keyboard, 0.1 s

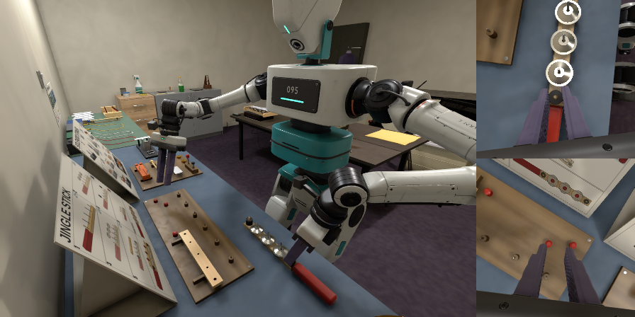R -273 401 724, -17 95 -27, -84 0 54, 28. L 132 471 441, -28 93 24, 64 0 77, 20. Base. Camera 1283, -1 40 92, 100 1 0

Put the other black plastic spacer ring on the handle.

L> z12
